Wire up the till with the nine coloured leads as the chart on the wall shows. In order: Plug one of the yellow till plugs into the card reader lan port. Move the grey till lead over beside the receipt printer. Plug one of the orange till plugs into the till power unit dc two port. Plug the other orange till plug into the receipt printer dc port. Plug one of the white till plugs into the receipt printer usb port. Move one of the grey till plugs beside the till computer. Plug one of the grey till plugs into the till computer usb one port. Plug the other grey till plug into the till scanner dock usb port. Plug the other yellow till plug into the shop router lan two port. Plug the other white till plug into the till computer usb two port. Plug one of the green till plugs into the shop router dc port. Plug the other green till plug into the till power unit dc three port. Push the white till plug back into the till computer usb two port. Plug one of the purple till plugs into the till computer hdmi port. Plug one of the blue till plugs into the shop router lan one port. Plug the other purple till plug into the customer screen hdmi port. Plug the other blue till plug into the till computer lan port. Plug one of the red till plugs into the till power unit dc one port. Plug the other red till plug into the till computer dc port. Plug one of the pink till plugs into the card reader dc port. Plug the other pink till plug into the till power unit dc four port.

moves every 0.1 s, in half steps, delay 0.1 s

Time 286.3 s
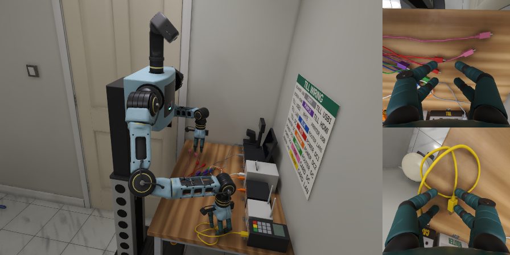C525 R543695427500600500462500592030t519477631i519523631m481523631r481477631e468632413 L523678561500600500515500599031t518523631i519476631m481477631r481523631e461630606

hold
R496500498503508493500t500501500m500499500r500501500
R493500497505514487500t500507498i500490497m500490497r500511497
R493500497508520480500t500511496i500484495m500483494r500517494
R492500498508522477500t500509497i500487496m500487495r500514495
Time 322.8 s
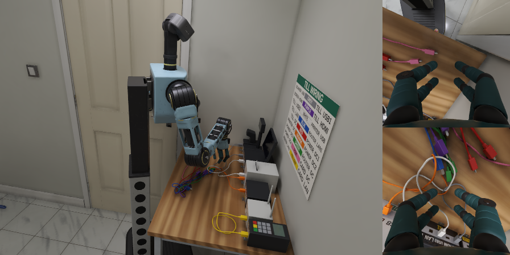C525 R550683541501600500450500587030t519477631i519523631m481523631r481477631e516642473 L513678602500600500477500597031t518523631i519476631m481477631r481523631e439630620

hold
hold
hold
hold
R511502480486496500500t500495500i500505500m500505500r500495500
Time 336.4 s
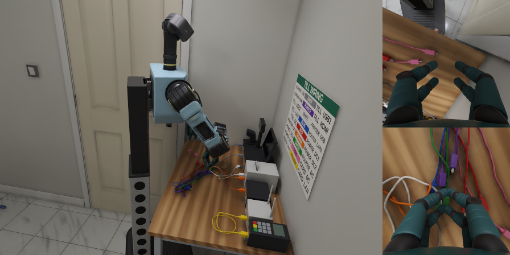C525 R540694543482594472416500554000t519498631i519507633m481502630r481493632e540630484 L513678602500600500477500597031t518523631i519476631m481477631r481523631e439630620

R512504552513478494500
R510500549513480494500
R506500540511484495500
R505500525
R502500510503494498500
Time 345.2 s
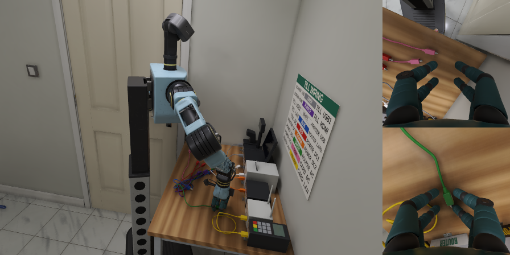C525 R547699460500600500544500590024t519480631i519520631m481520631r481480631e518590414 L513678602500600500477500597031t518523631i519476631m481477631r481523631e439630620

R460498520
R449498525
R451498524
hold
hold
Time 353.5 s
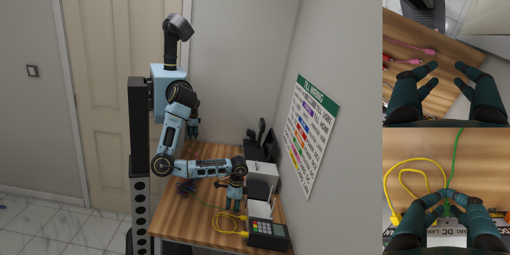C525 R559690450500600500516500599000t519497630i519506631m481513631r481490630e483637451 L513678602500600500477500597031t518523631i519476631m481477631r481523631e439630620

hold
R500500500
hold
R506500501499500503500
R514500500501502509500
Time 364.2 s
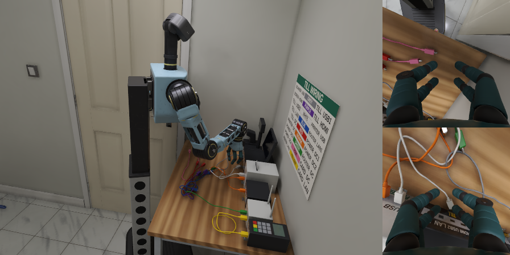C525 R575686546500600499468501595022t519481631i519519631m481519631r481481631e526637487 L513678603500600500477500597031t518523631i519476631m481477631r481523631e438630620

hold
hold
hold
R502526499501498502500t500502499i500497499m500497499r500504499
R503552498t500506498i500490497m500490497r500511497
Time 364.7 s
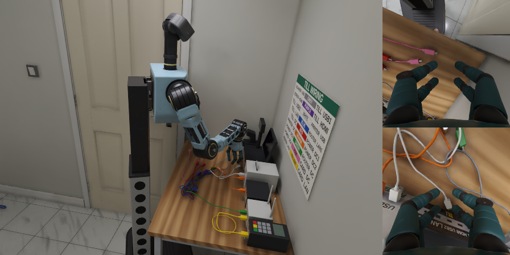C525 R575687546500600500466500594021t519481631i519518631m481519631r481481631e526637487 L513678603500600500477500597031t518523631i519476631m481477631r481523631e438630620

R505568497t500502500i500496499m500496499r500504499
R505566497502498499500t500506499i500490497m500490497r500510497
R502546496t500498502i500505502m500504502r500495502
Rt500497501
Rm500508503r500493502
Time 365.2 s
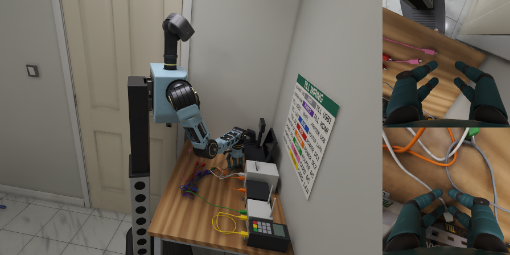C525 R576699546500600500465500594014t519484631i519514630m481514630r481486630e526637488 L513678603500600500477500597031t518523631i519476631m481477631r481523631e438630620

Ri500503501m500504501
hold
hold
Rt500505500i500495500m500495500r500505500
R498502497
Rt500505500i500495500m500495500r500505500
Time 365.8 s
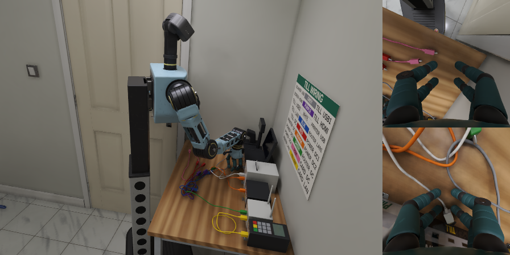C525 R576699546500600500465500594012t519486631i519514631m481514631r481486631e526637488 L513678603500600500477500597031t518523631i519476631m481477631r481523631e438630620

Rt500505500i500495500m500495500r500505500
Rt500505500i500495500m500495500r500505500
Rt500505500i500495500m500495500r500505500
Rt500505500i500495500m500497500r500505500
R496498498t500505500i500495500m500500499r500501500
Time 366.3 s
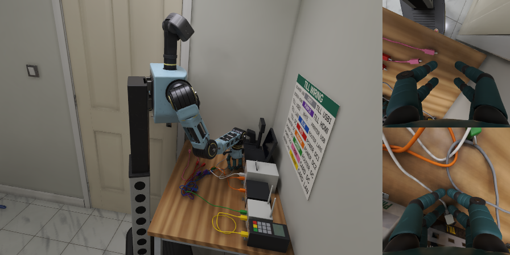C525 R576699546500600500465500594000t519493631i519508631m481510632r481491632e526637488 L513678603500600500477500597031t518523631i519476631m481477631r481523631e439630620

R491482501498508501500t500505500i500495500m500500499r500500499
R486462507498518501500t500506499i500494499
R482456520500534500500t500503499i500496498m500498499r500503499
R484464530500548500500t500513493i500480489m500482492r500519491e482502537
R487478538500558500500t500522485i500466476m500468480r500533479
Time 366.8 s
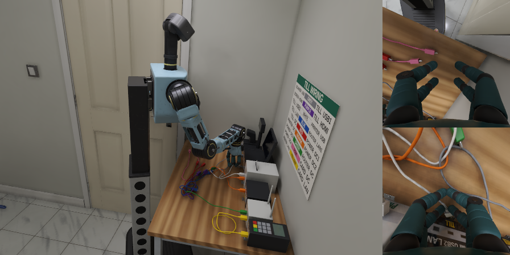C525 R574693548500600500480500598000t519495632i519507632m481510631r481492631e524638490 L513678603500600500477500597031t518523631i519476631m481477631r481523631e438630620

R491486543500560500500t500529479i500458465m500460469r500540468
R492488542500556500500e497490541
R493490536500550500500t500527481e507488527
R496492522500534500500t500523484i500462471m500465475r500535474
R497496509t500520487i500467476m500469480r500531479
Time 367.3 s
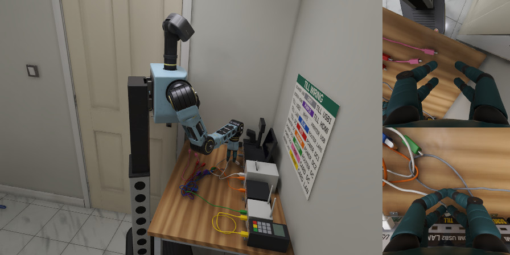C525 R573691557500600500519500598000t519497630i519506632m481509631r481493631e523636498 L513678603500600500477500597031t518523631i519476631m481477631r481523631e439630620

Rt500516490i500472482m500474485r500526484
Rt499513493i500477487m500480489r500521489
Rt499511494i500479489m500482491r500518491
Rt500513494i500478488m500481491r500520490
Rt500514493i500477487m500479489r500521489
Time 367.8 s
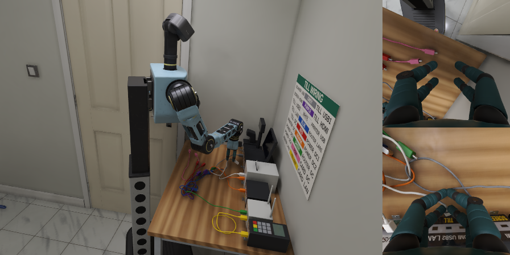C525 R573691557500600500520500598000t519496631i519506632m481509631r481493631e524636498 L513678603500600500477500597031t518523631i519476631m481477631r481523631e438630620

Ri500476486m500478489r500522488
R498498497t500515492i500475485m500477488r500523487
Rt500516491i500474484m500476487r500524486
Rt500517491i500473483m500475486r500526485
Rt500518490i500472482m500474485r500527484
Ri500471481m500473484r500528483
Rt500519489i500470480m500472483r500528482
Rt500519488i500469479m500471482r500529481
R499502496501496504500t500520488i500468478m500470481r500530480
R500510493503490515500t500521488i500467477m500469480r500531479
R503518491504484524500t500521487i500466476m500468479r500532478
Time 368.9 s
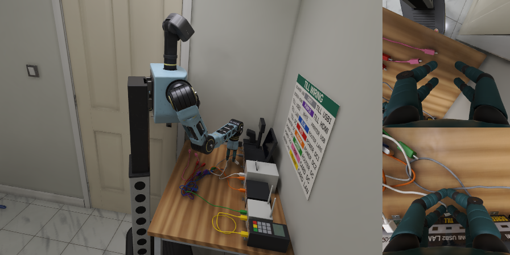C525 R573691557497600500518500598000t519497630i519506632m481509631r481493631e524636498 L513678603500600500477500597031t518523631i519476631m481477631r481523631e438630620

R505524489503480529500t500518489i500470480m500472483r500528482
R503526491504480531500t500514492i500475485m500478488r500523487
R500530493503484529500t500510495i500481490m500484492r500517491
R497526495503490522500i500483491m500485493r500515492
R498516497502496513500i500482491r500516492
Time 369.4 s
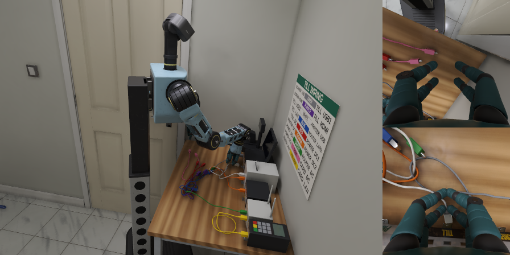C525 R573697555477597501506500600000t519496631i519507632m481509631r481492631e531630502 L513678603500600500477500597031t518523631i519476631m481477631r481523631e438630620

Ri500481490m500483492r500518491
Rt500512494i500480489m500482491r500519490
Ri500478488m500481490r500520489
Rt500513493i500477487m500480489r500521488
hold
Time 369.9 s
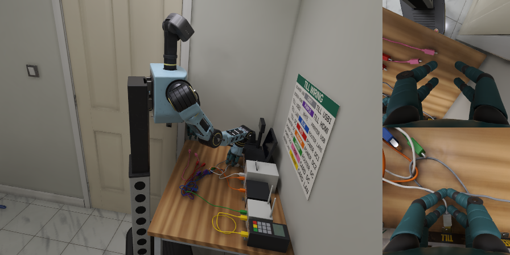C525 R573697555474597501506500600000t519496631i519507632m481509630r481492631e532629503 L513678603500600500477500597031t518523631i519476631m481477631r481523631e438630620

Rt500507496i500485491m500487493r500514492
Rt500494499i500501497m500500498r500500498
Rt500486500i500512499m500509500r500489500
Rt500486501i500513500m500511501r500488500
Rm500511502r500487501
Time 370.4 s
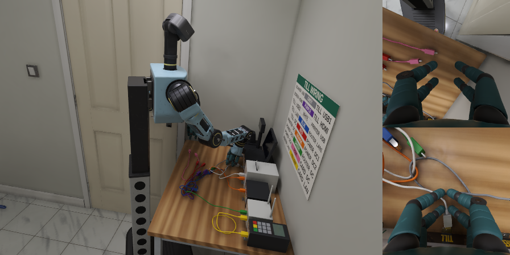C525 R573698555474597501506500600013t519485631i519514630m481515630r481486630e532630503 L513678603500600500477500597031t518523631i519476631m481477631r481523631e438630620

Rm500506501r500489501
Ri500503501m500505501
Ri500503501
hold
Ri500502500
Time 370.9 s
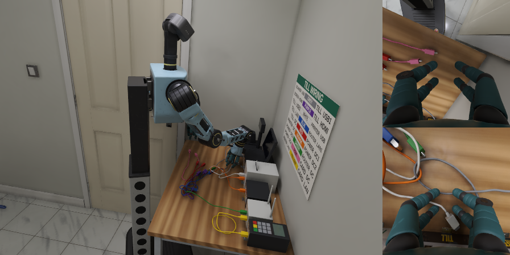C525 R573698555474597501506500600023t519481631i519520631m481520631r481477631e532630503 L513678603500600500477500597031t518523631i519476631m481477631r481523631e438630620

Rr500499501
Rr500500501
Rr500501501
R499500498m500502501
R506500498m500501501r500502500
R515500497500498500500r500502500
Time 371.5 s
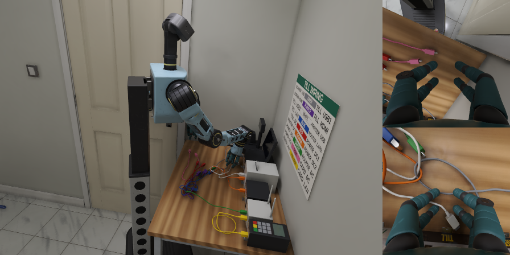C525 R573697555474597501506500600023t519481631i519520631m481521631r481477632e532629503 L513678603500600500477500597031t518523631i519476631m481477631r481523631e438630620

R522500497500496500500r500503500
R524502496501496497500m500500501
R517504496500496486500i500499500m500499500
R507506495499496471500
R498508497500496461500
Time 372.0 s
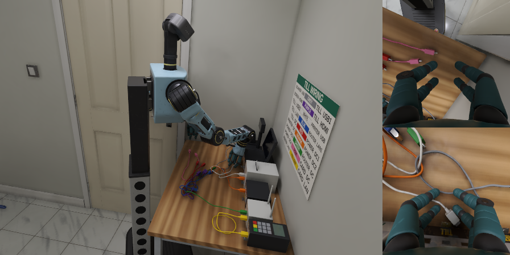C525 R577698555480598500503500600023t519481631i519520631m481520631r481481631e533629502 L513678603500600500477500597031t518523631i519476631m481477631r481523631e438630620

R493508497500498458500r500500499
R493506497500498468500
R494502499
hold
hold
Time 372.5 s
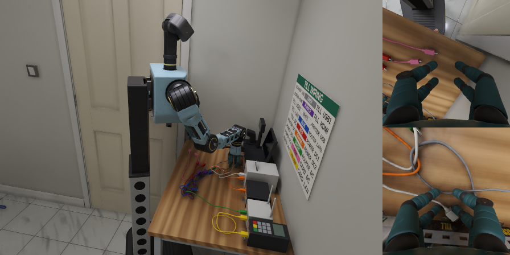C525 R577698555500600500502500600022t519481631i519519631m481520631r481481631e527635497 L513678603500600500477500597031t518523631i519476631m481477631r481523631e439630620

R499504498
Rt499500500
R498492497
R498470497i500501501r500500501
R483446493502488499500
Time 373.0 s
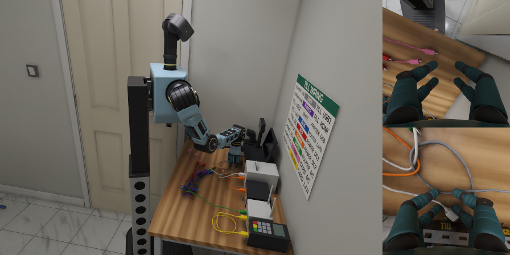C525 R576698555500600500502500600022t518480631i519519631m481520631r481481631e527635497 L513678603500600500477500597031t518523631i519476631m481477631r481523631e439630620

R453426484500468500500i500501500
R417426472500446500500t501500500
R393436462500432500500
R380458454498426501500
R376482447498428501500
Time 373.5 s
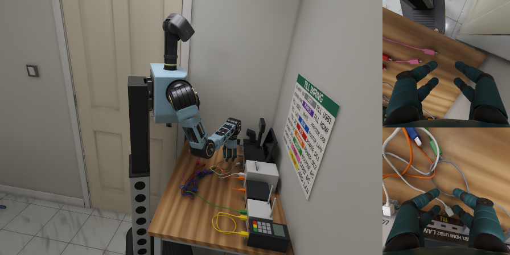C525 R564684551501600501473500596023t519480631i519520631m481520631r481481631e521640485 L513678603500600500477500597031t518523631i519476631m481477631r481523631e438630620

R385498446498436504500i500499500
R404506452498446504500
R432506465499462503500
R460504481
R482502491
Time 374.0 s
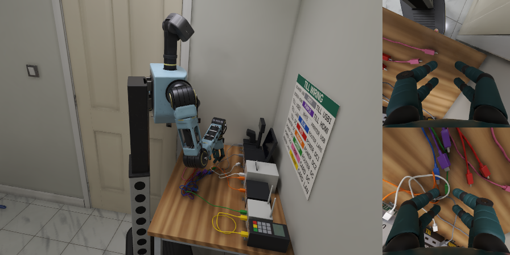C525 R545684542501600500438500578023t519480631i519519631m481520631r481481631e515642472 L513678602500600500477500597031t518523631i519476631m481477631r481523631e439630620

R493500497
hold
hold
R490508510483500507500
R480518524464502515500
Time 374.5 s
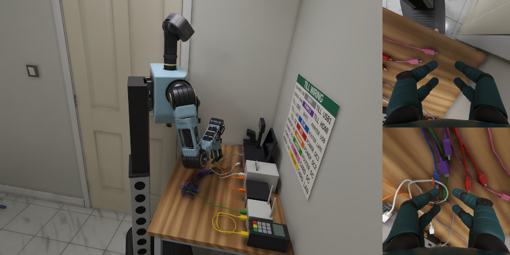C525 R543684541500600500436500577023t519480631i519519631m481520631r481481631e515642473 L513678603500600500477500597031t518523631i519476631m481477631r481523631e439630620

R469526539447500522500e545484615
R463530545441500527500e582458621
R472540537441498524500e575450616
R485546520450496520500e550452604
R501536497469498514500
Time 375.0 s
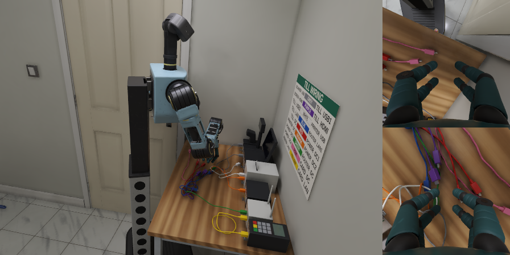C525 R537691548485592464435518573022t519480631i519519631m481520631r481481631e527635496 L513678603500600500477500597031t518523631i519476631m481477631r481523631e439630620

R511518480484498509500
R518504470
R525500466501502504500
R526502467510506510500
R526506470519512516500
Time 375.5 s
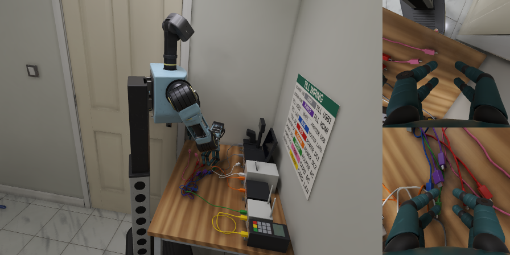C525 R540694544479587455433521571022t519480631i519519631m481520631r481481631e529634496 L513678602500600500477500597031t518523631i519476631m481477631r481523631e439630620

R520510476524516520500
R513514484528516522500
R499512496524500513500
R489508505520482501500
R480504514516468491500
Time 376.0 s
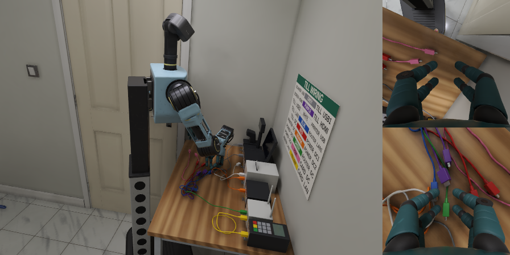C525 R543696541466589470436501577022t519480631i519519631m481520631r481481631e530635489 L513678602500600500477500597031t518523631i519476631m481477631r481523631e438630620

R476502514515460487500t499500500
R475504513519462485500
R478504508524466481500
R484506501531478478500
R488506494536488475500
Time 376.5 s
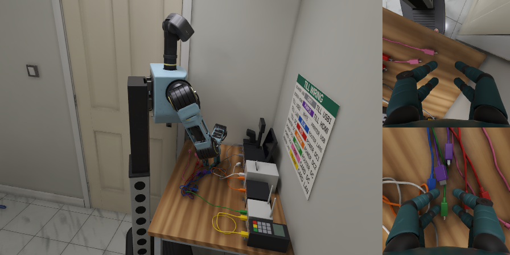C525 R539697544483596476419500559022t518481631i519519631m481520631r481481631e528637483 L513678603500600500477500597031t518523631i519476631m481477631r481523631e439630620

R490508490538496474500
R494506487536498475500
R496504491526500485500t501499501
hold
hold
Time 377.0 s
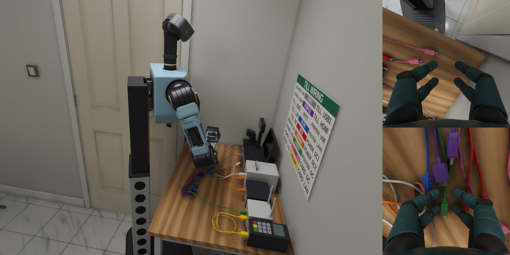C525 R538698543499600499417500556022t518481631i519519631m481520631r481481631e524638469 L513678602500600500477500597031t518523631i519476631m481477631r481523631e439630620

R500502500502500499500
R499502498
Rt500499500
hold
hold
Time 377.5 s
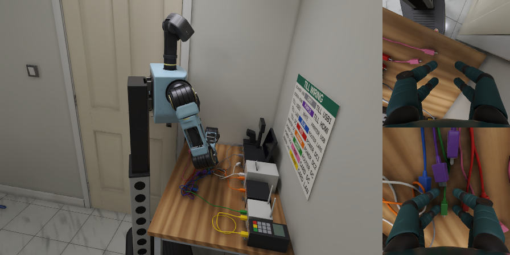C525 R538698544500600500417500556022t519481631i519519631m481520631r481481631e524638469 L513678603500600500477500597031t518523631i519476631m481477631r481523631e439630620

Rt500499500
hold
hold
Rt500499500
hold
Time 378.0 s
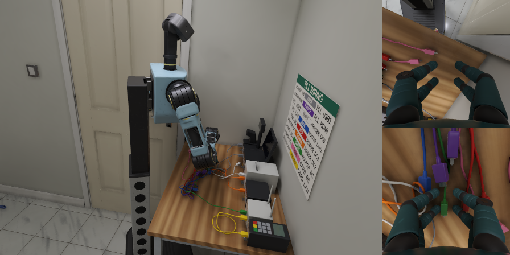C525 R538698544500600500417500556022t519481631i519519631m481520631r481481631e524638469 L513678603500600500477500597031t518523631i519476631m481477631r481523631e439630620

hold
R501500494500506500500t500504500i500495500m500494500r500506500
R502500492500510500500
R500500490501510502500t500504500i500495500m500494500r500506500
R500500493t500504500i500495500m500494499r500506499
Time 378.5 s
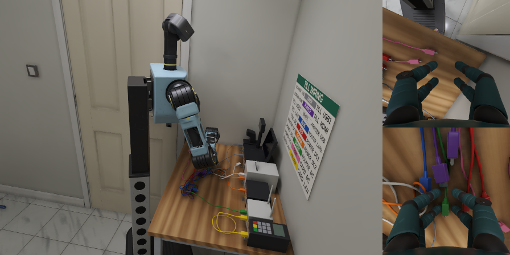C525 R538699543500600499419500558015t519484631i519515631m481515631r481485632e524638468 L513678603500600500477500597031t518523631i519476631m481477631r481523631e439630620

Rt500504500i500495500m500494499r500506499
R497496499502498499500t500504500i500495500m500499499r500501499
R486478500502486499500t500504500i500495500
R473456499500474500500t500504500i500495500
R462432487t500504500i500495500m500499500
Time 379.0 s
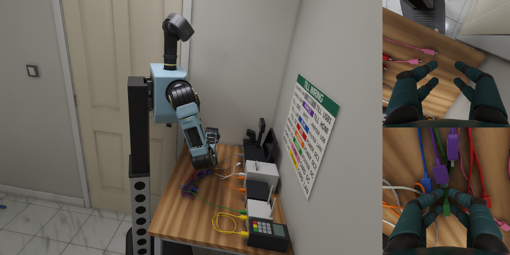C525 R537697543500600500418500557002t519490631i519509631m481514631r481486631e524638467 L513678603500600500477500597031t518523631i519476631m481477631r481523631e439630620

R458418471500496500500t500504500i500495500r500501500
R461414451500520500500t500505500i500495500
R468416437500540500500t500505500i500494500
R484430421498558501500t500502499i500496498m500497499r500503499
R499446408498572501500t500503498i500492496m500493498r500506498
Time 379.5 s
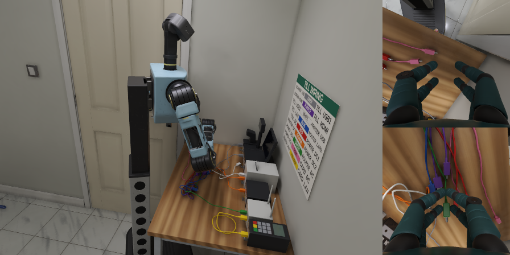C525 R530680535500600501422499562000t519493632i519506633m481515632r481486631e521637458 L513678603500600500477500597031t518523631i519476631m481477631r481523631e439630620

R515464399498580501500e453484421
R525478395497584499500t500505498i500492497m500493498r500507498
R532490392497586499500i500492497m500493498
R538498393497584499500i500493497
R544506394497576499500
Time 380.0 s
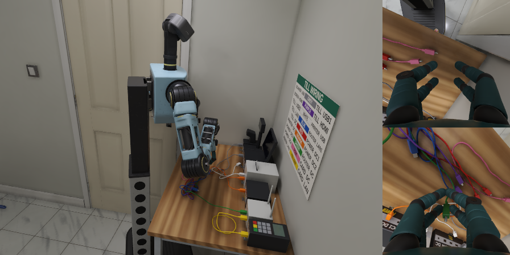C525 R534674515500600501467499594000t519493632i519505632m481513631r481487631e512632441 L513678602500600500477500597031t518523631i519476631m481477631r481523631e439630620

R547516399497568499500t500504498
R553524405497558499500
R557532410499550498500
R560538415499540498500i500494497
R562542418499532498500t500504498e488470472
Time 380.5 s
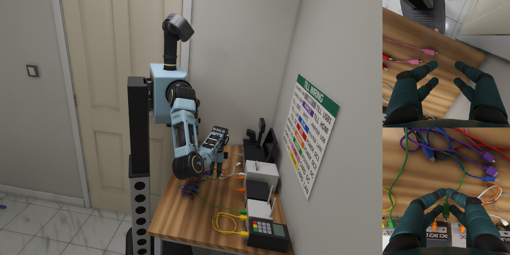C525 R545679495499600500512500599000t519493631i519505632m481513632r481487632e506622428 L513678602500600500477500597031t518523631i519476631m481477631r481523631e439630620

R570544425499520498500t500503498
R573544433499508498500
R571540448499494498500i500495497
R560532463499486498500
R540520480499486498500
